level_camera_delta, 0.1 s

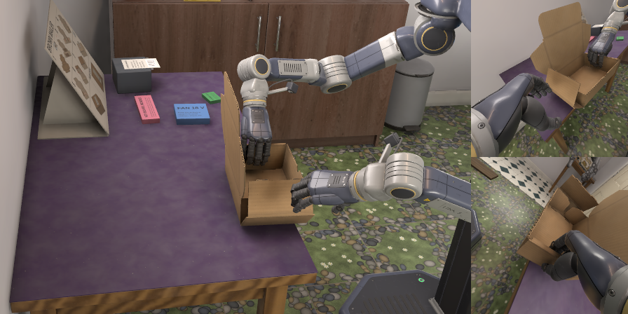R 118 843 1409, -1 100 -1, 14 -1 -99, 3, tips 16 34 124, 24 52 125, 4 53 124, -13 54 121, -28 53 110. L 224 741 1082, -6 89 45, 95 19 -24, 59, tips 15 -9 125, 21 -84 126, 4 -84 125, -12 -85 122, -28 -87 109. Base. Camera 876, 3 51 86, 100 -7 0

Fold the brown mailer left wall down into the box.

R500513501501501499497t503531486i496486494m500493497r501496499l500497499 L506523477508514510501t500500500i500500500m500500500r500500500l500500500 B500500500
